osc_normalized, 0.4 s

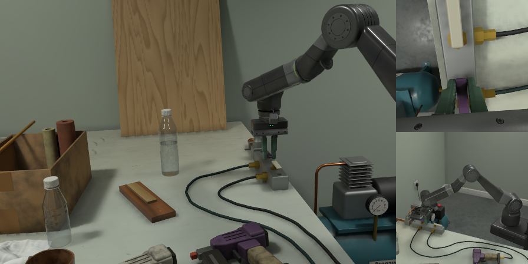R 547 442 68, -1 0 -100, -24 97 0, 18. Camera -757 447 503, 95 17 -26, 16 -99 -5

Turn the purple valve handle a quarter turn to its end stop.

[0.001, -0.006, -0.004, 0.001, -0.010, 0.033, 1.00]
